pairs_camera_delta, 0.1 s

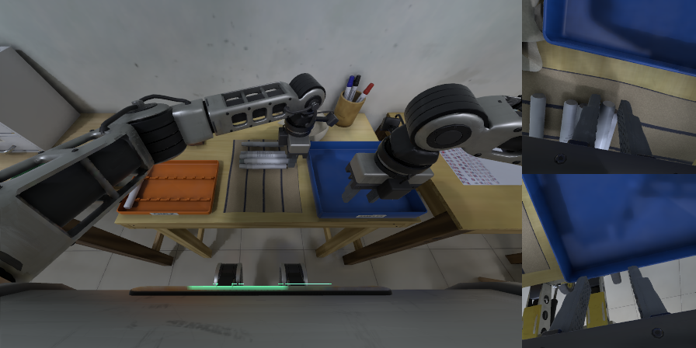R 217 50 383, 0 56 83, 100 0 -1, 45. L 90 -43 522, 0 56 83, 0 83 -56, 22. Base. Head 0 56. Camera 441, 0 -56 -83

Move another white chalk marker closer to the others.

R: position x=+0 y=+0 z=+0 rotation rx=+0.0 ry=-0.1 rz=+0.0 | L: position x=+1 y=-5 z=-7 rotation rx=+0.1 ry=+0.0 rz=+0.0 grip=+5 | base forward=+0 left=+0 turn_left=+0.0 | head pan=-0.1 tilt=-0.1
